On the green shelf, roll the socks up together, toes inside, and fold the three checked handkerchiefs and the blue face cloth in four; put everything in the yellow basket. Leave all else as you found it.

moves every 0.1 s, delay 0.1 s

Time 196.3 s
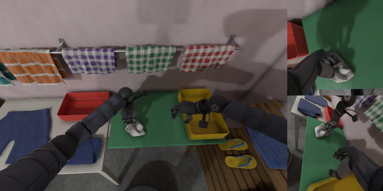C550 R550648336500600500415500553044t515518624i521576626m504577625r487577621l473579609e627583271 L489667339526579444534438429002t517460623i522442626m503443625r487449621l472447609e432613286 E500550

L500501501504500502500t500487495i499510496m501505498
L499501501506500502500t500491497i499508497m501503498r500498500l500498500
L499501502507500503500t499500500i499502499m501499500r500493500l500494500
L500501502508500504500t498507501i499497500m500496500r501492500l500490500
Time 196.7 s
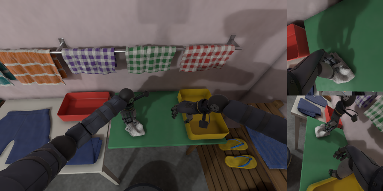C550 R550648336500600500415500553044t515518624i521576626m504577625r487577621l473579609e627583271 L489667340524582448535443426003t517460623i522442626m504443626r487449621l472447609e432614285 E500550

L500501502508501504500r500492500l500494500
L500501502509500504500t499510500i500493499m500493499r500492500l500493500
L500500502510500504500t500505500i500497500m500497500r500496500
L499500502510500504500t500506500i500495500m500495500r500494500l500492500
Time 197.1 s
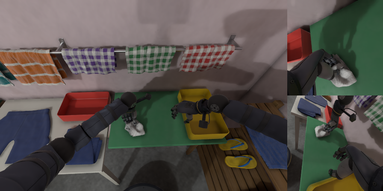C550 R550648336500600500415500553044t515518624i521576626m504577625r487577621l473579609e627583271 L488668341519589459538455419014t515468624i521439625m504439625r487439621l472438609e431615284 E500550

L499500501510500505500i500496500m500496500r500495500
L499500501511500505500t500505500i500495500m500494500r500494500l500494500
L499500502511500505500t500503500m500497500
L499500502510500505500t500505500i500495500m500495500r500495500l500495500
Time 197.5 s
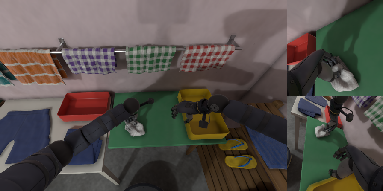C550 R550648336500600500415500553044t515518624i521576626m504577625r487577621l473579609e627583271 L488668342512596474541472413026t515474624i521433625m504433625r487432621l472430609e429616281 E500550

L499500502510500504500m500497500
L499499502510500504500t500506500i500494500m500494500r500494500l500494500e497500498
L499498501510500505500i500497500m500497500r500497500l500497500
L499497502509500504500t501507500i500495500m500495500r500495500l500495500
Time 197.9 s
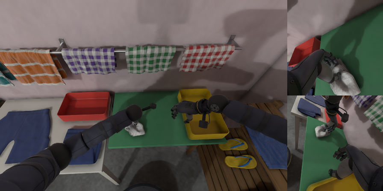C550 R550648336500600500415500553044t515518624i521576626m504577625r487577621l473579609e627583271 L487668344505599490542488410036t514479624i521427625m504428625r487427621l472425609e428617280 E500550

L499498501507500503500t501506500
L499497500504500502500t501505500
L500495500502500501500
L500494500t500499500
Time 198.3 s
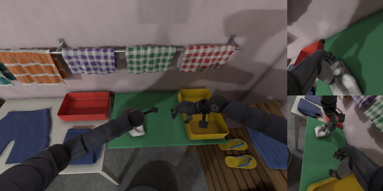C550 R550648336500600500415500553044t515518624i521576626m504577625r487577621l473579609e627583271 L486667345500600500542500409048t515486624i521423625m504423625r487422621l472420609e428617279 E500550

L500494500501500501500t500498500
L500495500t500497500
L501495500
L500494500501500500500
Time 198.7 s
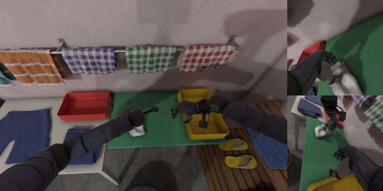C550 R550648336500600500415500553044t515518624i521576626m504577625r487577621l473579609e627583271 L486664345499600502543502410048t515485624i521423625m504423625r487422621l472420609e428617279 E500550

L500494500
L499494499501502500500
L498492499501504500500
L495489499500507500500
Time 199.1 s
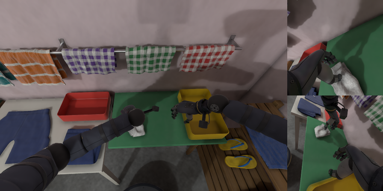C550 R550648336500600500415500553044t515518624i521576626m504577625r487577621l473579609e627583271 L486662345499600503541503409047t516484624i521422625m504423625r487422621l472420609e427617280 E500550

L492487499500510500500
L491486499500512500500e478490503
L491487499500512500500
L493489499500509500500
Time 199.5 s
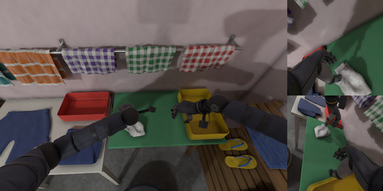C550 R550648336500600500415500553044t515518624i521576626m504577625r487577621l473579609e627583271 L484656344499600504528504404047t516484624i521422625m504423625r487422621l472420609e419614280 E500550

L496492499500506500500
L498496499500504500500
hold
hold
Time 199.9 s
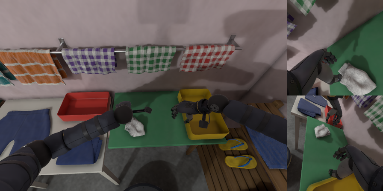C550 R550648336500600500415500553044t515518624i521576626m504577625r487577621l473579609e627583271 L481653344499600504518504402047t515484624i521422625m504423625r487422621l472420609e414611280 E500550

R495500500499501500500 L494499500499503500500
R490500500499502499500 L487497500499507500500
R483500500499503499500 L480495500499510500500
R479500500499504498500 L475494500499513500500
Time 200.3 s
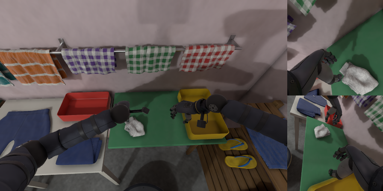C550 R547648336500600499416501554044t515518624i521576626m504577625r487577621l473579609e625584272 L479652344499600503512503401047t516484624i521422625m504423625r487422621l472420609e410610279 E500550

R478499500499505498500 L474493499499515500500
R478499500499505499500 L474493499499515500500e466477492
R478500501499505499500 L474493500499515500500
R478500501499505498500 L474494499499516500500
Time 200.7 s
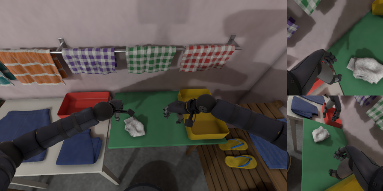C550 R538648336503600497420504560044t515518624i521576626m504577625r487577621l473579609e621588277 L468649344499600502491502400047t515484624i521422625m504423625r487422621l472420609e396601275 E500550

R477500500499505498500 L475494499499515500500
R475501500499504498500 L476494500499514500500
R472503501499504498500 L477496500499513499500
R470505502498504498500 L479498499499511499500
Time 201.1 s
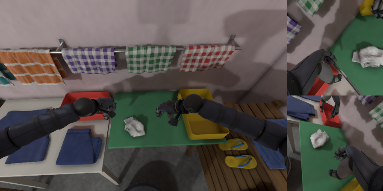C550 R528648336505600495424507565044t515518624i521576626m504577625r487577621l473579609e613594282 L457646343499600501468500405047t515484624i521422625m504423625r487422621l472420609e385591271 E500550

R467506501498504498500e471511517 L481498499500509500500
R464507501498504498500m500499500e468510518 L482499499500508500500
R463507502498504498500 L483500499500508500500
R463508502498505498500 L483500500500508500500
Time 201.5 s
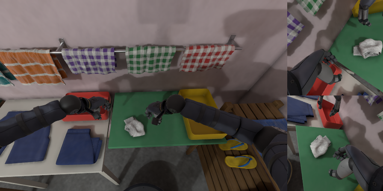C550 R513651337508599492429512570044t515518624i521576626m504577625r487577621l473579609e600599289 L448646343500600500454500411047t515484624i521422625m504423625r487422621l472420609e379584267 E500550

R463507502498505498500 L483500499500508500500
R463507501497504498500i500499499r500499500l500499500 L483500499500509500500
R463507501497504497500 L484500499500509500500
R464507502498504497500 L484500499500508500500
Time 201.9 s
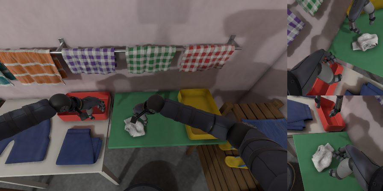C550 R497655337510599487435517574043t515518624i521576626m504576625r487577621l473579609e583603295 L440646342500600500442500418047t515484624i521422625m504423625r487422621l472420609e375579264 E500550

R471506502499503499500 L487500499500506500500
R480504501499502499500 L490500500500505500500
R490502500
hold
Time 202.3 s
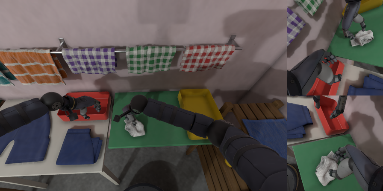C550 R485657338513598483439521576043t515518624i521575625m504576625r487576621l473578609e569605298 L435646342500600500434500425047t515484624i521422625m504423625r487422621l472420609e374576262 E500550

hold
hold
R500502499
R500505499t500501500
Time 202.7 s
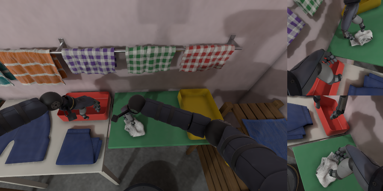C550 R483657338513598483439521576043t515518624i521575625m504576625r487576621l473578609e567605298 L434646342500600500434500425047t515484624i521422625m504423625r487422621l472420609e373576262 E500550

R500508500m500499500
R500509500
R500509500
R500510500i500500501
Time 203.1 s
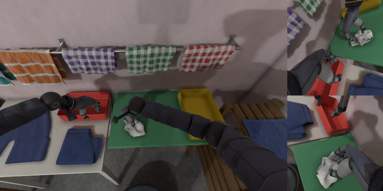C550 R483660337513598483439521576042t515518624i521575625m504575625r487576621l473578609e567606297 L434646342500600500434500425047t515484624i521422625m504423625r487422621l472420609e373576262 E500550

R501510499500501500500
R500510499
R500510500
R501510500
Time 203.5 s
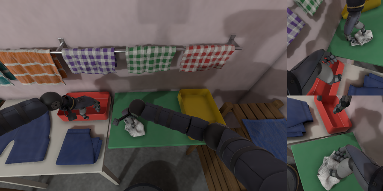C550 R483665337513598483440521577042t515518624i521575626m504575625r487576621l473578609e566607295 L434646342500600500434500425047t515484624i521422625m504423625r487422621l472420609e373576262 E500550

R501508500
R500505500e499498502
hold
hold
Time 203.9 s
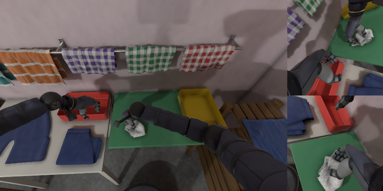C550 R483669337513598483440522577042t515518624i521575626m504575625r487576621l473578609e566608295 L434646342500600500434500425047t515484624i521422625m504423625r487422621l472420609e373576262 E500550

hold
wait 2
R501501499499500499500t500503499i500497499r500493500l500494500
Rt501509499i500494499m500498500
R501501499499500499500t501516497i500491498m500496499l500495500
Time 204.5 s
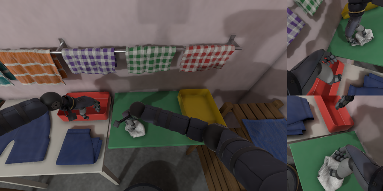C550 R484669337514597482440522577041t515519624i521575626m504575625r487575621l473576609e566607295 L434646342500600500434500425047t515484624i521422625m504423625r487422621l472420609e373576262 E500550

R501501498499499499500t501519496i500490498m500495499l500498500
R501500498499499499500t501515496i499491498m500494499r500497500l500497500
R502500499499500499500t501510497i499493499m500495499r500496500l500496500
R501501499499500499500i500495500m500495500r500495500l500495500
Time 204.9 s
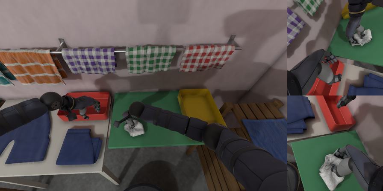C550 R484669336515597481440524576015t516537621i521564623m504570624r487569621l472571609e565607296 L434646342500600500434500425047t515484624i521422625m504423625r487422621l472420609e373576262 E500550

R501501498499500499500t500505499i500495500r500496500l500496500
R501501498499500500500t500506499i500495499m500497500r500497500l500496500
R502500498t501507499i500494499m500497500r500497500l500497500
R502500498t501506499m500497500r500497500l500497500
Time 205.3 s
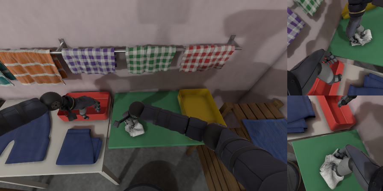C550 R485669336516597480440526575009t516539621i521561624m504565624r487564621l472566609e565607296 L434646342500600500434500425047t515484624i521422625m504423625r487422621l472420609e373576262 E500550

R502500498t501507498i500493498m500497500r500497500l500497500
R501500498501500500500i500492498m500496500r500497500l500497500
R501500498501500501500t501508497r500497500
R502500498502500502500t501510497i499491498m500496499l500498500
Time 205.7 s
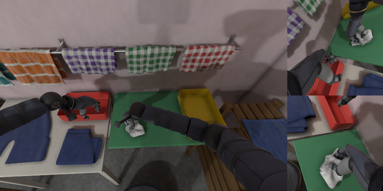C550 R485669335516597480440525576007t516539622i521561624m504563624r487560622l472562609e566607295 L434646342500600500434500425047t515484624i521422625m504423625r487422621l472420609e373576262 E500550

R502499499503500502500t501511496r500498500
R501499498503500502500i499490497m500496499r500498500l500498500
R502500498502500502500t501512496r500498500
R502500498502500502500r500498500
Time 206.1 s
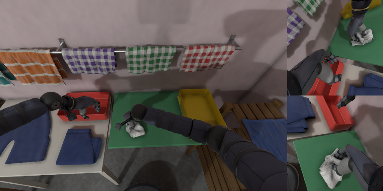C550 R486669335513598484439521577006t516540622i520560625m504561624r487558622l472560609e569608294 L434646342500600500434500425047t515484624i521422625m504423625r487422621l472420609e373576262 E500550

R501499498503500502500i500489497m501496499l500499500
R501499498503500502500t501513495r500498500l500499500
R502499498503500502500
R502499498503500503500i499488496m500495498l501499500
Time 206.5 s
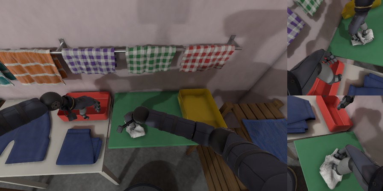C550 R486669334510599488438516577005t516540622i521560626m504560625r487556622l472558609e572609292 L434646342500600500434500425047t515484624i521422625m504423625r487422621l472420609e373576262 E500550

R501499498502500503500t501514495
R501500499502500501500r500499500l500499500
R500500500501500500500l500499500
Rr500499500l500499500
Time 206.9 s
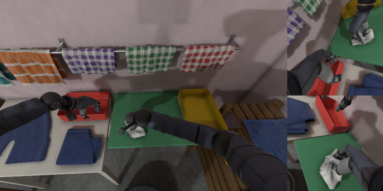C550 R487668333507599492438511578005t516540623i521560626m504560625r487555622l473557609e574610291 L434646342500600500434500425047t515484624i521422625m504423625r487422621l472420609e373576262 E500550

hold
hold
hold
hold
hold
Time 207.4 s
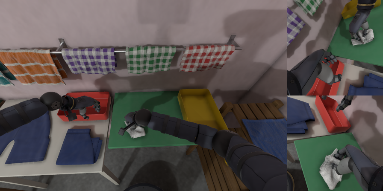C550 R487668333507599491438511578005t516540623i521560626m504560625r487555622l473556609e574610291 L434646342500600500434500425047t515484624i521422625m504423625r487422621l472420609e373576262 E500550

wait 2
R501496501
R502492502501500501500
R503488502502500502500i500487496
R503485503502499502500r500499500
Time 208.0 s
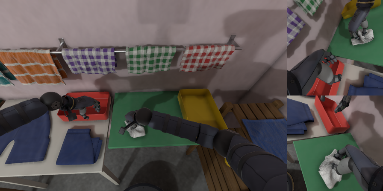C550 R487666334506600492438510578005t516540623i521560626m504560625r487555622l473556609e575610291 L434646342500600500434500425047t515484624i521422625m504423625r487422621l472420609e373576262 E500550

R503483504502499501500m500495498
R503483503502499502500t501515494l500499500
R504484503502499502500
R506485504503499502500
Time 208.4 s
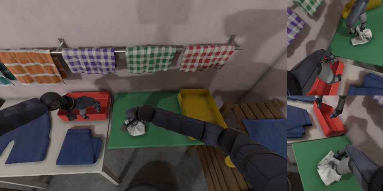C550 R488659336503600496437505577005t516540623i522560626m504559625r487554622l473556609e578608292 L434646342500600500434500425047t515484624i521422625m504423625r487422621l472420609e373576262 E500550

R508485505503498502500
R509486505503498502500
R510486505503498503500
R510487504502497503500
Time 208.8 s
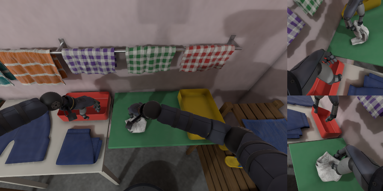C550 R492652338500600500435500576005t516540623i522560626m504559625r487554622l472555609e583606292 L434646342500600500434500425047t515484624i521422625m504423625r487422621l472420609e373576262 E500550

R511487504502497502500
R511487504503497502500m501495498e516490501
R511488504503497503500
R511490504503497503500
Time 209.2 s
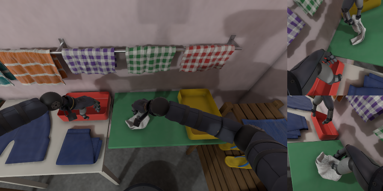C550 R496646340496600505431494572005t516540623i522560626m504559625r487554622l472555609e590603292 L434646342500600500434500425047t515484624i521422625m504423625r487422621l472420609e373576262 E500550

R512494502502497502500
R512497501502498502500
R512502499502498502500
R513507497
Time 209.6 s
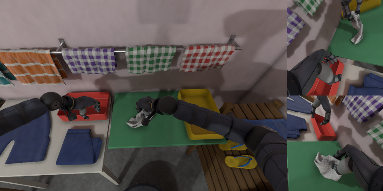C550 R501644341492599508429489569005t517540623i522560626m504559625r487554622l472555609e596601290 L434646342500600500434500425047t515484624i521422625m504423625r487422621l472420609e373576262 E500550

R513509496501499501500
R513510496501498502500
R514511496501498502500
R514511496501499501500
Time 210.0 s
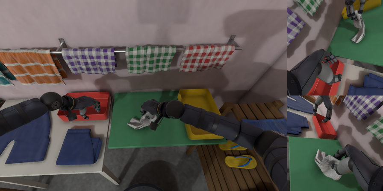C550 R507648340489599509427486567005t517540623i522560626m504559625r487554622l472555609e602600286 L434646342500600500434500425047t515484624i521422625m504423625r487422621l472420609e373576262 E500550

R514510495502499501500
R513511495502499501500
R513511496501499501500
R513511496
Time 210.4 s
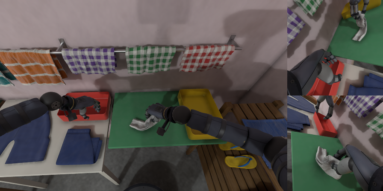C550 R513653338488599512427483566005t517540623i522560626m504559625r487554622l472555609e607600281 L434646342500600500434500425047t515484624i521422625m504423625r487422621l472420609e373576262 E500550

R513511495
R512512495
R512512495
R512511495
